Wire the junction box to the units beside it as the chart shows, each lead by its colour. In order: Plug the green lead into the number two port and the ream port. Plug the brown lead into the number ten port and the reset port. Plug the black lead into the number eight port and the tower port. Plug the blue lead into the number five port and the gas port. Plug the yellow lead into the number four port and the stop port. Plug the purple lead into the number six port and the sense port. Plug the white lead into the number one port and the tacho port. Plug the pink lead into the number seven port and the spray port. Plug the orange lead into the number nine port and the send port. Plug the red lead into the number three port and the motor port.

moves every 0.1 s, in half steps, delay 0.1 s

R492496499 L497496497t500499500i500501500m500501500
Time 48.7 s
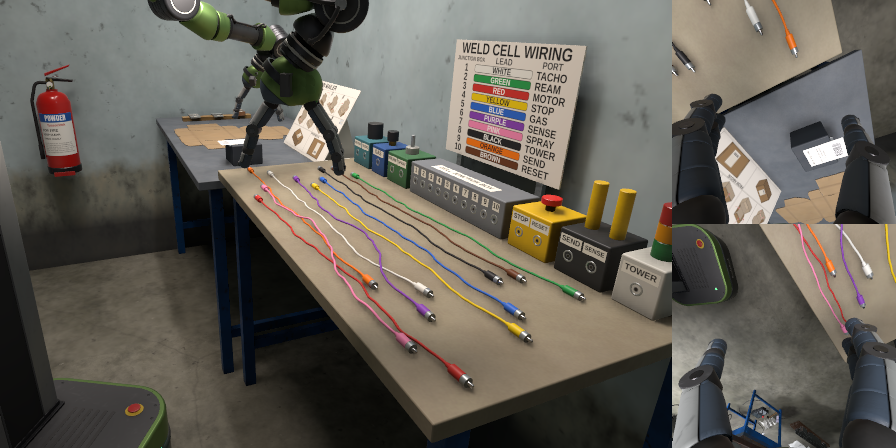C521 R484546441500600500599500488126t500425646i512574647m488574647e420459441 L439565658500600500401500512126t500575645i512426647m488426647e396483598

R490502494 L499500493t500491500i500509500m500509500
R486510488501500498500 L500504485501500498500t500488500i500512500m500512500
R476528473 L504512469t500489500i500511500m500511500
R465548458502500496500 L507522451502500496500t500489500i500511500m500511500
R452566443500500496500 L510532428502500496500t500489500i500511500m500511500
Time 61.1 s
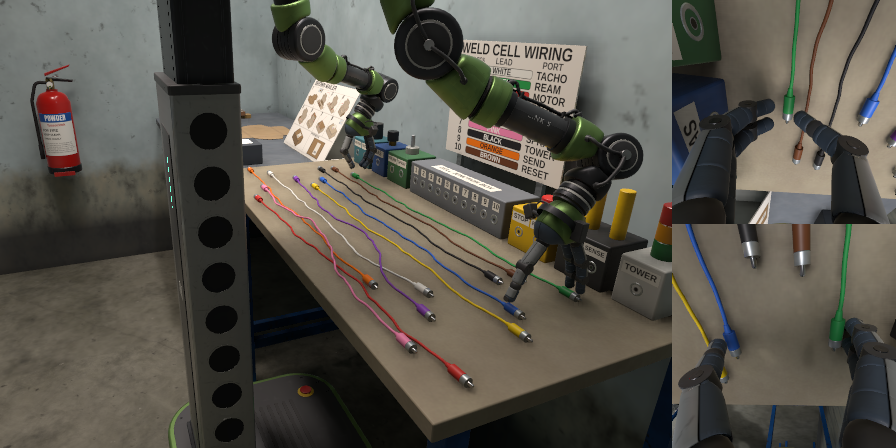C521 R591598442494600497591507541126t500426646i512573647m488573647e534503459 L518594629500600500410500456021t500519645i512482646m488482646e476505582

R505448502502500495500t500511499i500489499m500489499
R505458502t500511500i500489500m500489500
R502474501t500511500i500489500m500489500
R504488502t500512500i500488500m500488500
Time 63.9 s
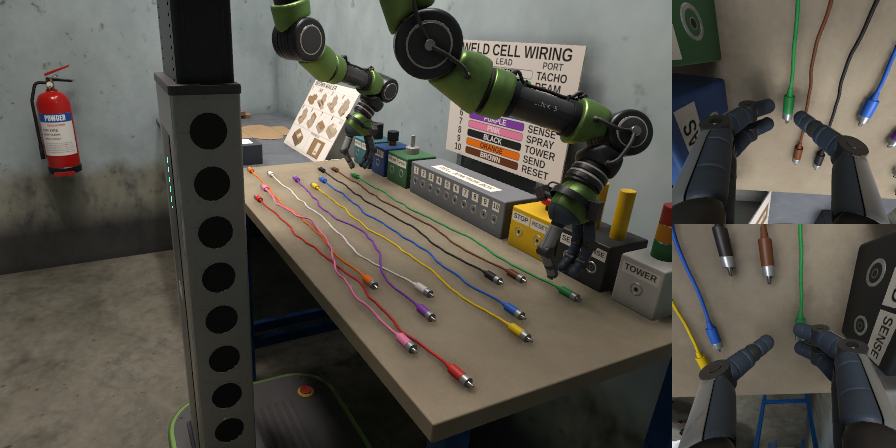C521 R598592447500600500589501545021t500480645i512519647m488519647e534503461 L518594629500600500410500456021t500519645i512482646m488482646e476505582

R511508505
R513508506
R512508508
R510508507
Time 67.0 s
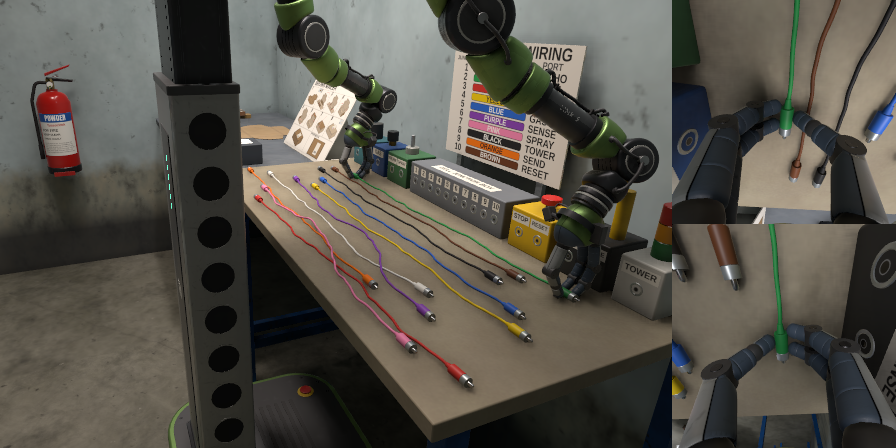C521 R604602449499600499591501541012t500482645i512511646m488511646e553493460 L517602628499600500411499455012t500519645i512489646m488489646e480504585

Rt500518493i500489495m500489495 Lt500472486i500517491m500518491
Rt500529486i500482491m500482491 Lt500471484i500520489m500520489
R494502499t500529484i500480489m500480489 L497502497501500498500t500472485i500520490m500520490
R494490499t500527485 L496490498t500473486
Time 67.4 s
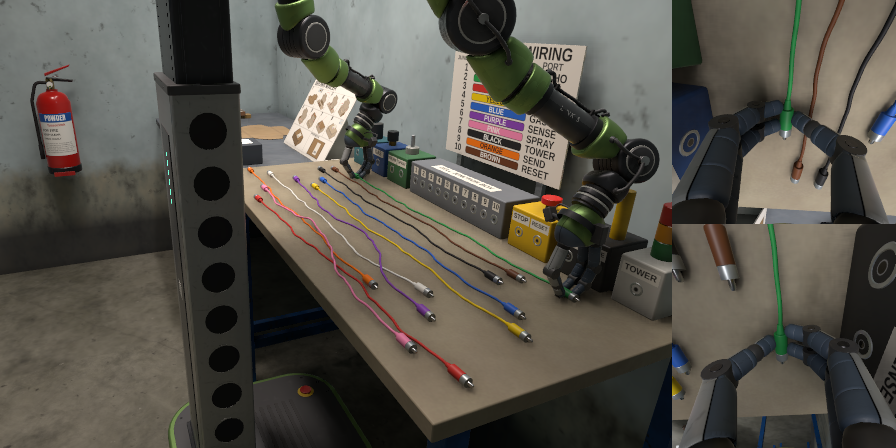C521 R604602449499600499591501541008t500484644i512509645m488509645e553494460 L518603628499600500411499455008t500515643i512490645m488491645e480504585

R490464502501498498500i500479490m500480490 L499466497502500496500
R490428508501496498500t500526486 L503434499503502493500
R477416531501488498500t500521490i500483492m500483492 L503420497505512489500t500479490i500517492m500517492
R460426565502476496500t500520491m500484492 L503428493503524488500t500481492i500516493m500515493
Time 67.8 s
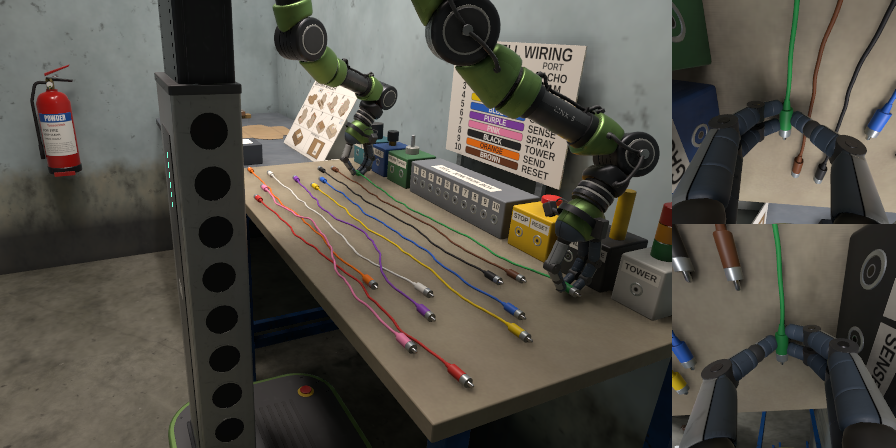C521 R604598450500600500591500542007t500485643i512510645m488509645e545498461 L519598628501600501411501455007t500515643i512490645m488490645e476505582

R446450596503464497500t500523489i500481491m500481491 L505448489501536492500t500478489i500518491m500518491
R439470617504456495500t500526487i500478489m500479489 L509468489501544498500t500475488i500521490m500520490
R436482627504452495500 L510480487499548502500t500480491i500517492m500516493
R437488632504452495500 L511488485499548502500t500482493i500515493m500514494
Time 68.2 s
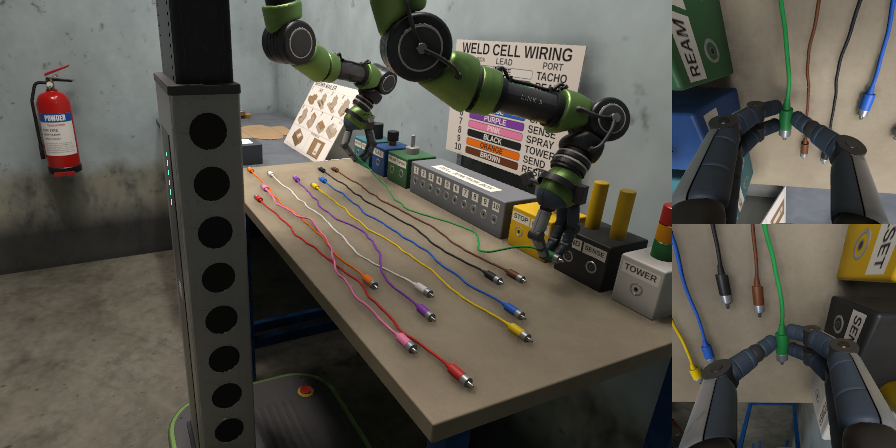C521 R597589462502600501583498556007t500485643i512510645m488509645e529505465 L519589627506600502405507470008t500515643i512490646m488490645e471507576

R437490632506452496500 L509488484500548500500
R437488630506452496500 L507488484502548496500m500515493
R437488630506452496500 L507488484500548496500
R439488631508452497500 L506490483500548496500
